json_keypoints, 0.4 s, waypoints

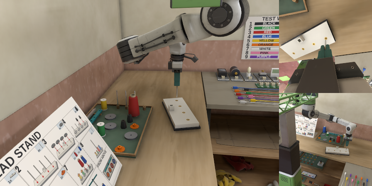R 478 -440 131, 0 0 -100, 2 -100 0, 5. Base. Camera 426 712 548, 20 -90 -38, -98 -20 -4
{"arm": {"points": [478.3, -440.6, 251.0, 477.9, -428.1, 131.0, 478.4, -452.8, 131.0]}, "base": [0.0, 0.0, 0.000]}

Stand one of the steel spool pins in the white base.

{"arm": {"points": [479.6, -442.2, 227.7, 479.2, -432.0, 107.7, 479.6, -452.0, 107.7]}}
